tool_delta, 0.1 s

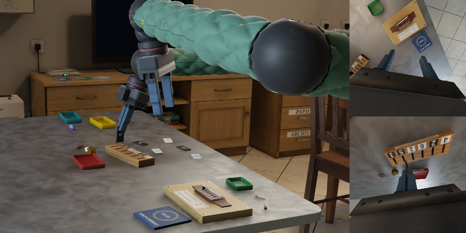R -148 423 1710, -32 93 -20, 57 2 -82, 3. L -18 272 1317, 18 98 -1, -33 5 -94, 67. Camera 514, 1 22 98, 100 -3 0

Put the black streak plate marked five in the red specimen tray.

R496529479505482506498 L463461506505512488493
